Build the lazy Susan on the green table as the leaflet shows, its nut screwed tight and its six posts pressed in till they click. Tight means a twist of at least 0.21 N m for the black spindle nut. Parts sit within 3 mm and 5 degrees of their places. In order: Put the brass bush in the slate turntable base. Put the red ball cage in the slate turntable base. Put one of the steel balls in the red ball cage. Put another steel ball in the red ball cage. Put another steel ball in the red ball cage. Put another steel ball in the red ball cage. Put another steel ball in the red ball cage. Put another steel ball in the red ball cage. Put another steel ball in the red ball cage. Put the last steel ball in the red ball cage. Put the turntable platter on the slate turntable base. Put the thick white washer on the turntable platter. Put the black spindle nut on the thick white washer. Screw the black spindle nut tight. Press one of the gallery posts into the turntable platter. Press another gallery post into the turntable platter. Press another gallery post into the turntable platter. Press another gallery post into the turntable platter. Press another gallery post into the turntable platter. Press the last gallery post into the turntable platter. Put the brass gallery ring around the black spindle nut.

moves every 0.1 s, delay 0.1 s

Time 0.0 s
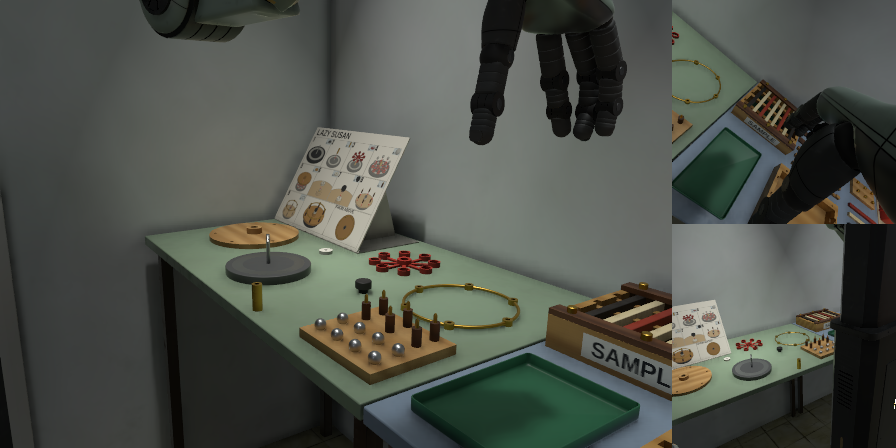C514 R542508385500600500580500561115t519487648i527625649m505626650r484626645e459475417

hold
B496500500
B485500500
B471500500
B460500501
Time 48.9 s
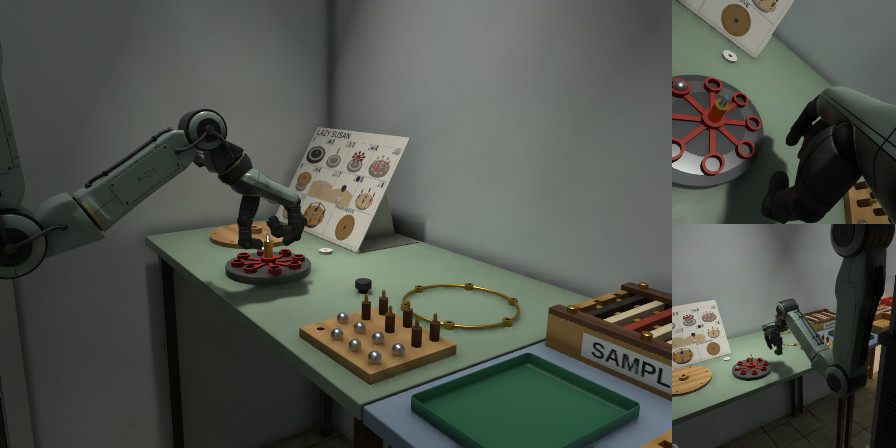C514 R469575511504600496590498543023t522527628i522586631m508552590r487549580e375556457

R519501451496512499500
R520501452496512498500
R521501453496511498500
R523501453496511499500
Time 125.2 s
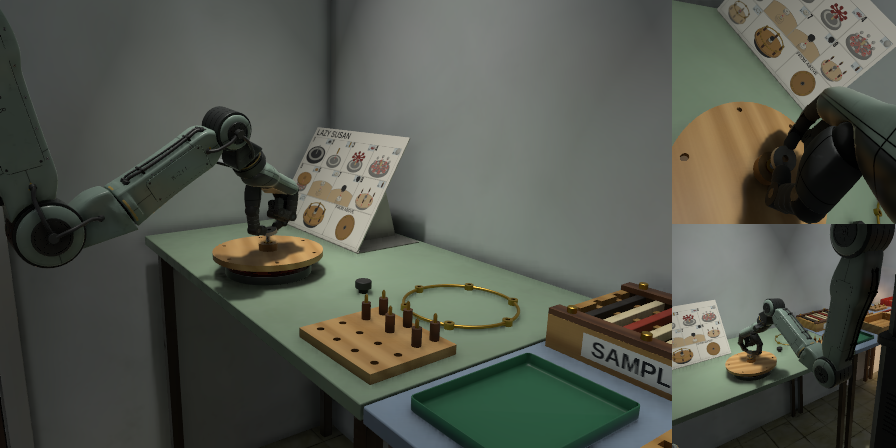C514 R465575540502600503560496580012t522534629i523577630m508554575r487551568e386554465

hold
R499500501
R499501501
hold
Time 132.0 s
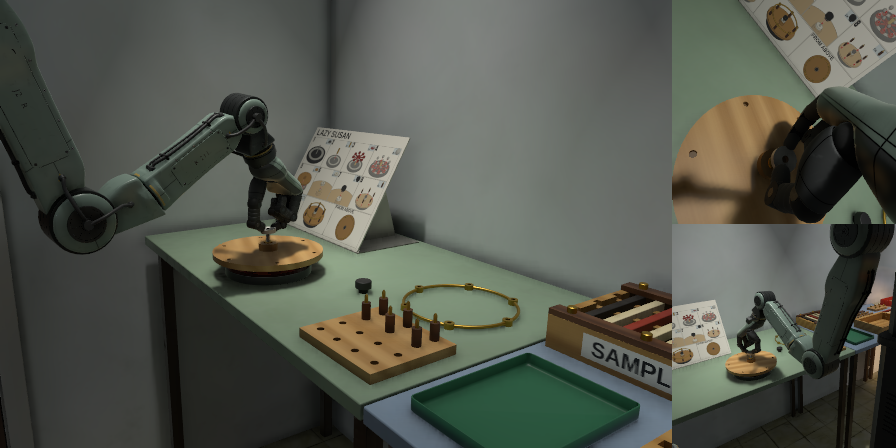C514 R464574540488598486559518579012t523534629i523577631m508554575r487552568e396551473

hold
hold
hold
R501502500t500503498i501495497
R501503500
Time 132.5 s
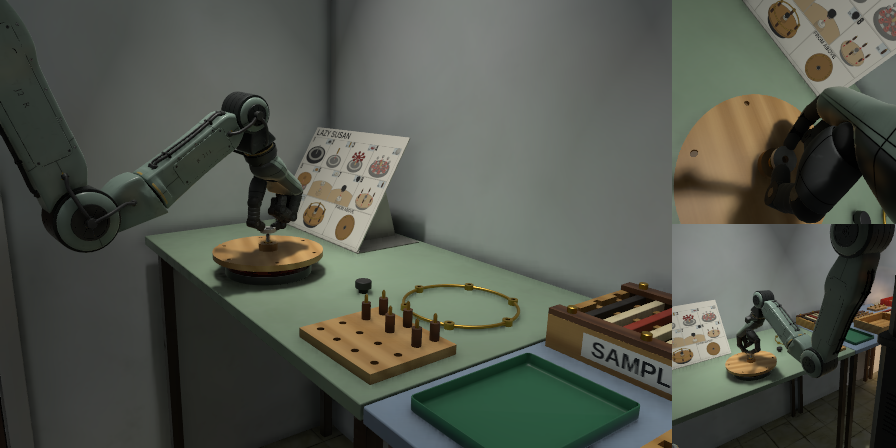C514 R464574540488598485559519579012t523534629i523577631m508554575r487552568e397551474

R500504500
R500505500
R500506500
R500500500
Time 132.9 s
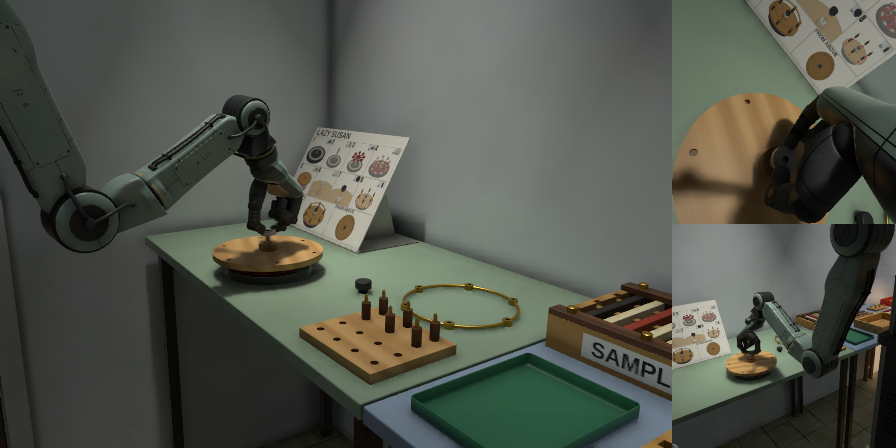C514 R464575540488598485559519579012t523534629i524576629m508554575r487552568e396551474

hold
hold
hold
hold
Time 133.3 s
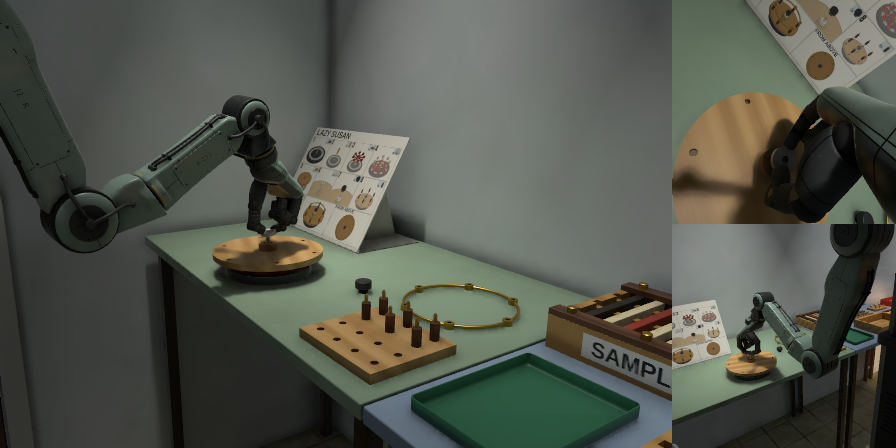C514 R464575540488598485559519579012t523534629i524576630m508554575r487552568e396551474

hold
R501500500498500502500i501497500
R501499499496500503500
R502499500495500503500
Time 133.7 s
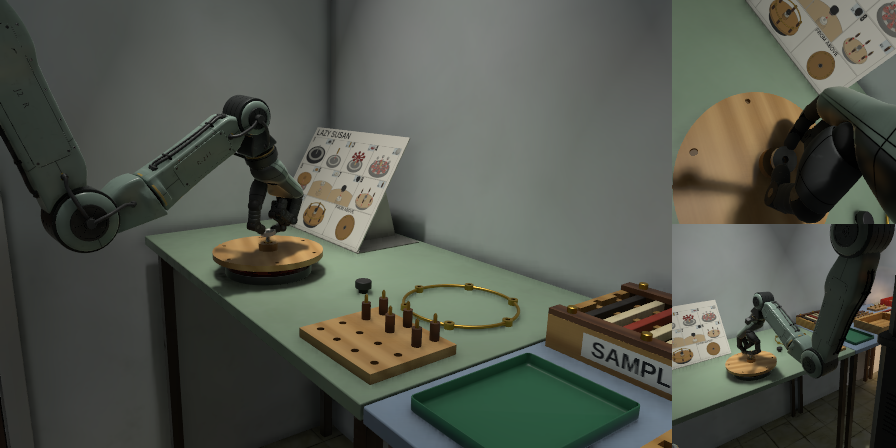C514 R464575540487598484559521578012t523534629i524576630m508554575r487552568e397551474

R502500501495500502500
R501500501497500501500
R501501502499500501500
R500501502
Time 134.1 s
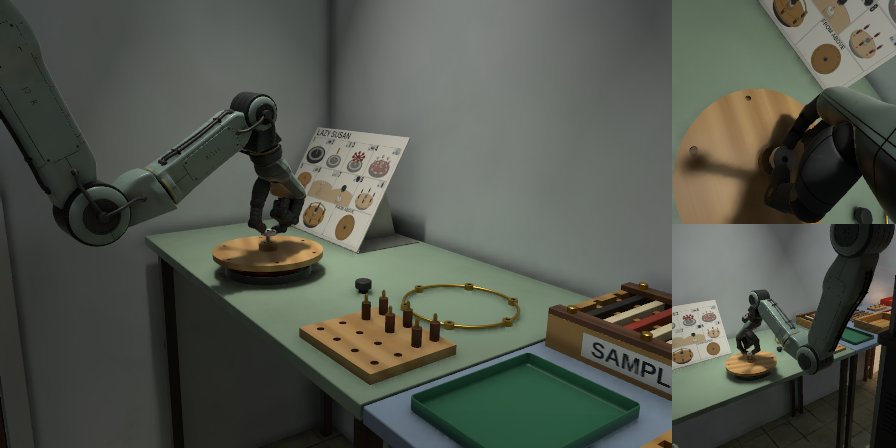C514 R464575540483596478558528577012t523534629i524577631m508554575r487552568e400549478

hold
R499501501
R498501500
hold
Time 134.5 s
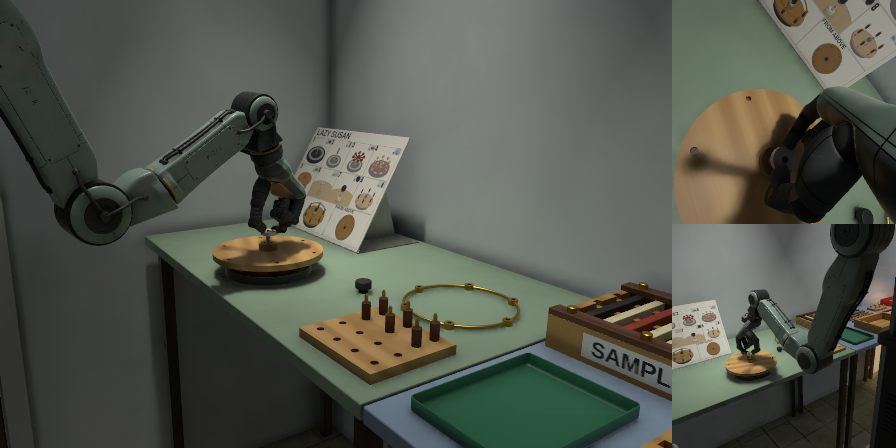C514 R464575540483596478558528577012t523534629i524576631m508554575r487552568e400549478

R500501499
hold
R501500499
R501500500
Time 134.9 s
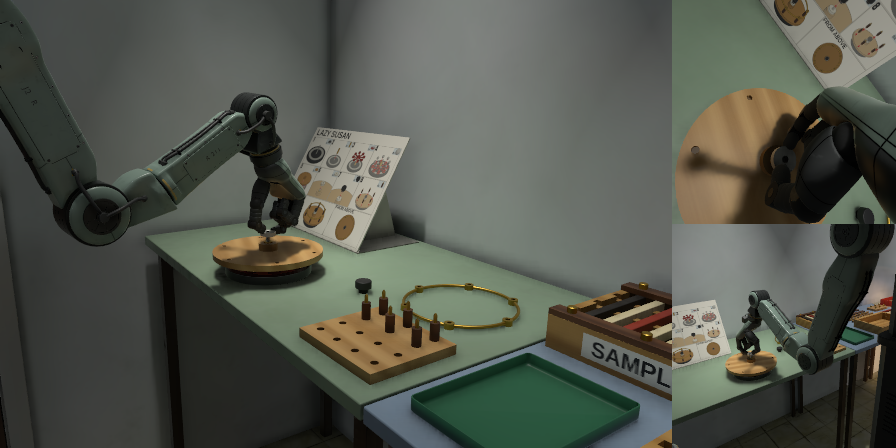C514 R464576539483596478558528577012t522534629i524577631m508554575r487552568e400549477

R501501501
hold
R500500500
hold
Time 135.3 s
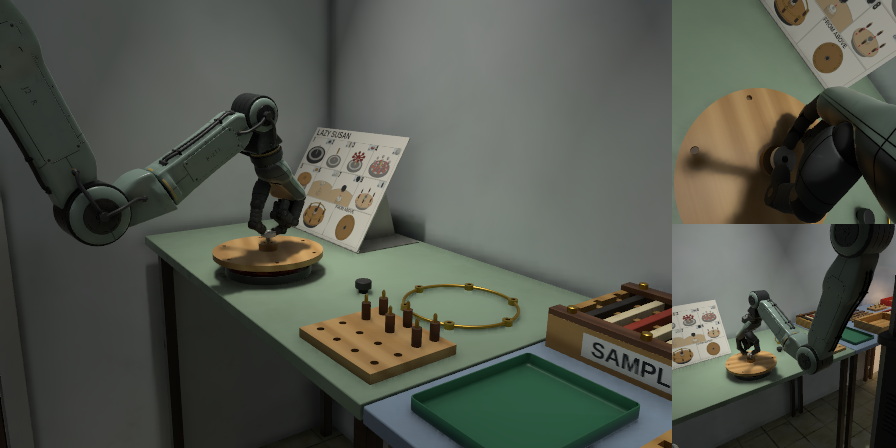C514 R464576540483596478558528577012t523534629i524577631m508554575r487552568e400549477

hold
R500501500
R500503500
R500505500
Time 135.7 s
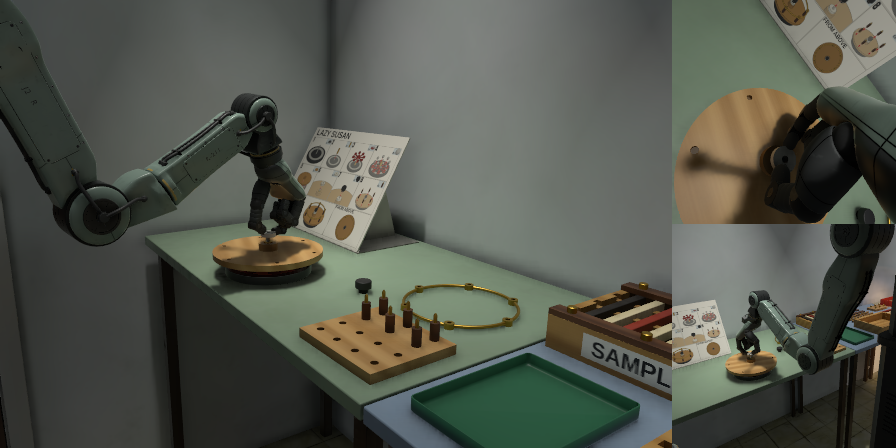C514 R464576540483596478558528577012t523534629i524577631m508554575r487552568e400549477

R500506500
R500506500
R500505500
hold
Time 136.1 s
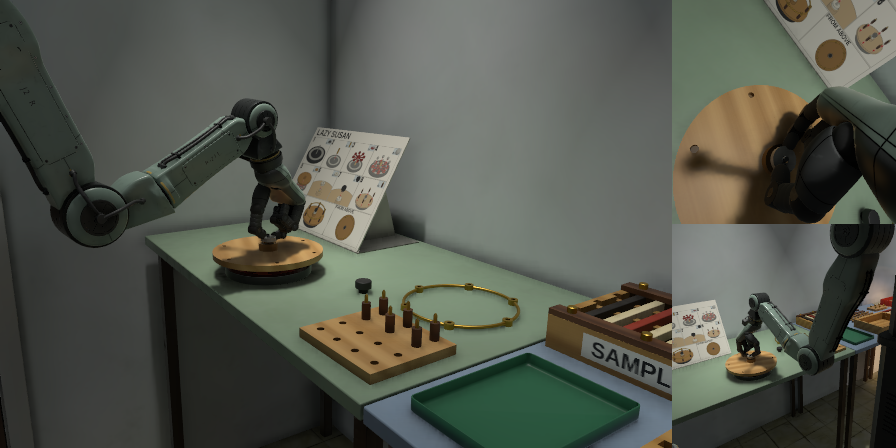C514 R464578540483596478558528577012t523534629i524576630m508554575r487552568e399550477

hold
R500501500t500503498i500497500
Rt500501499i500499500
R500500500t500499500i500501500
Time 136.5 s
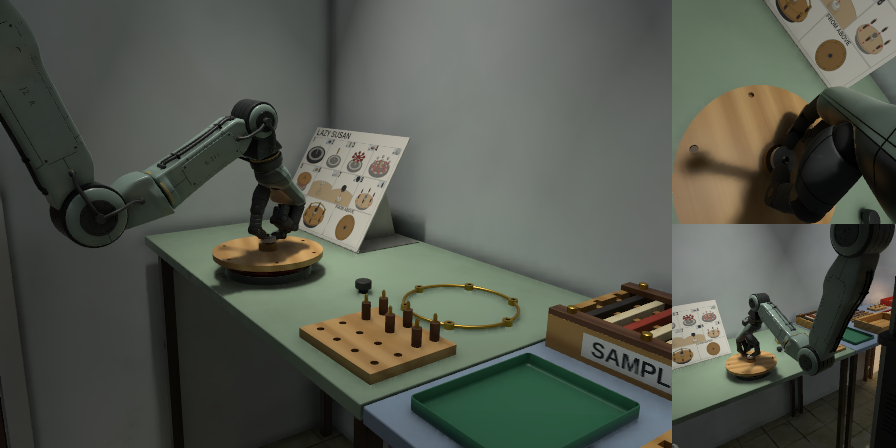C514 R464579540483596478558528577012t523534629i524576630m508554575r487552568e399550477

hold
R500496500t500499500i500501500
R500491500t500499500i500501500
R500484500t500497500i500503500
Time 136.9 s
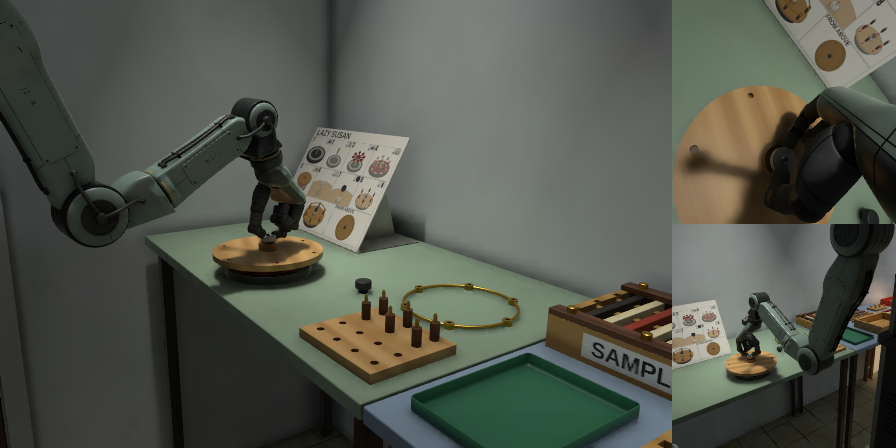C514 R464577540483596478558528577014t523533629i524578630m508554575r487552568e400549477

R500479500t500494500i499507500m500499503r500499503
R500482500t499492500i498509500m500499507r500497507
R500489500t499493501i498509500m500500507r500497508
R500494500t500496500i499505500m500500507r500499507
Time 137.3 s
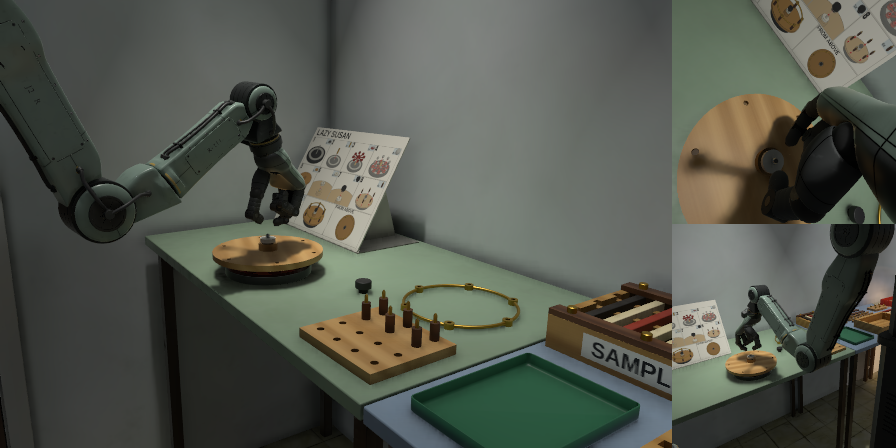C514 R464569540483596478558528577027t522524629i522587630m508553582r487549574e402548479

Rm500500506r500500505
Rt500500499m500499506r500500503
hold
hold
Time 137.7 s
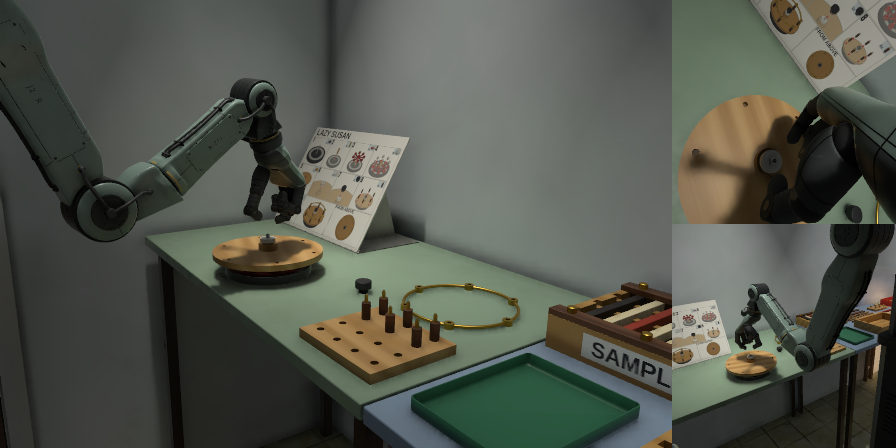C514 R464569540483596478558528577029t522523629i522589630m508553588r487549579e402548479

Rt500498504i499504506
Rt500489515i497515516
Rt500476519i497527518
Rt499469513i499528510
Rt499476503r500500501
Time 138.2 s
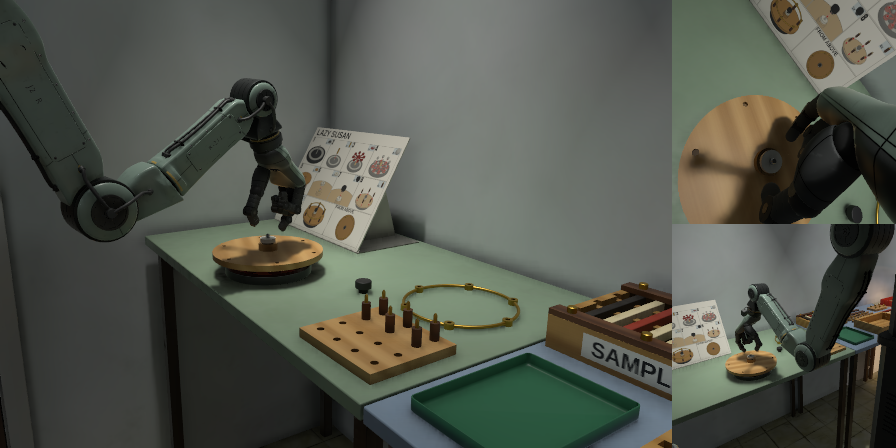C514 R464569540483596478558528577059t522505647i519614649m508553589r487549579e402548479

Rt498488499i501507499
hold
hold
hold
R506500496t500502501i500498501
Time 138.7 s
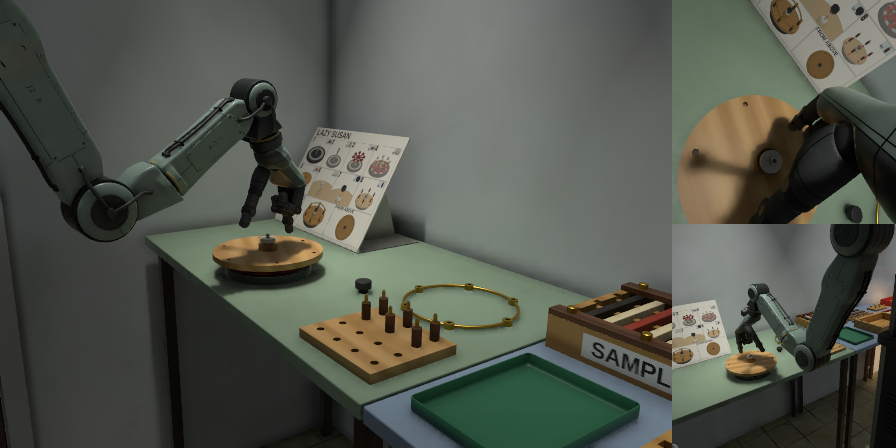C514 R464569540483596478558528577083t520487647i520625648m508553589r487549580e402548479

R514501491500502499500t500505501i500495501
R525503484502506498500t500508501i500492501
R534504478503509496500t500510501i500492501
R538503475504513494500t500509500i500494499
